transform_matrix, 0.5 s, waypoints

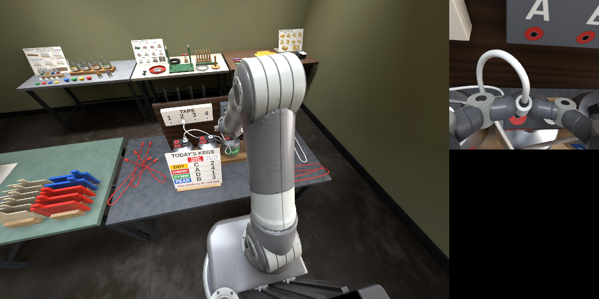R 697 -10 1042, 73 -10 -68, -6 -100 8, 12, tips 0 -19 158, 30 95 176, 0 16 160, -30 95 177. Base. Camera 15 142 1668, 62 -12 -77, -19 -98 0
matrix: 0.682 -0.056 0.730 0.697 0.022 -0.995 -0.097 -0.010 0.731 0.082 -0.677 1.042; gripper: 0.012; thumb: 0.000 -0.019 0.158; index: 0.030 0.095 0.176; middle: 0.000 0.016 0.160; ring: -0.030 0.095 0.177
base: 0.000 0.000 0.000

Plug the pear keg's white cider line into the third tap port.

matrix: 0.650 0.137 0.747 0.694 0.246 -0.969 -0.037 0.013 0.719 0.208 -0.663 1.089; gripper: 0.000; thumb: 0.000 -0.011 0.154; middle: 0.000 0.003 0.154
